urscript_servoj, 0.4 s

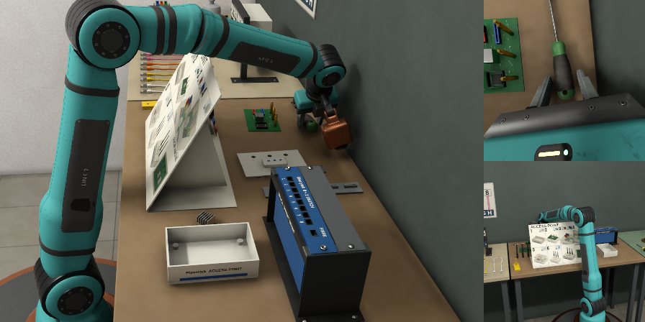R joints -60 8 101 27 61 92, 341 655 22, -25 37 -90, 70 71 10, 48. Base. Camera 847 -574 660, -43 74 -51, 85 53 5
servoj([-1.0416, 0.1396, 1.7655, 0.4689, 1.0702, 1.5979])
rq_move(145)
set_base([0.000, 0.000, 0.0000])

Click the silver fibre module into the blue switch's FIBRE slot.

servoj([-1.0438, 0.1317, 1.7494, 0.4637, 1.0910, 1.6121])
set_base([0.000, 0.000, -0.0001])
